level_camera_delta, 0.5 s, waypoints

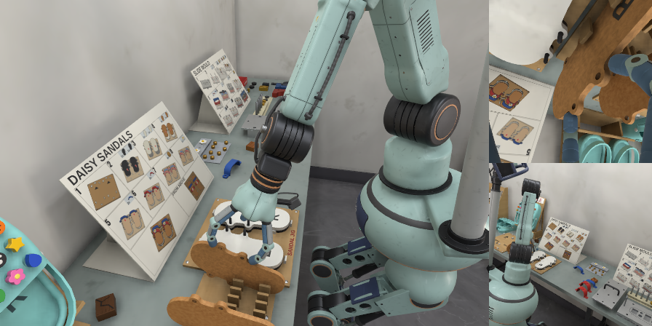R -23 477 438, -37 92 -9, -17 -16 -97, 111, tips 0 -91 143, 43 25 147, -43 25 147. Base. Camera 587, -1 54 84, 100 1 0

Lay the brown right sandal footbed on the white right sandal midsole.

R500500500500500500478t500499500i489493500m512494499 B500500500
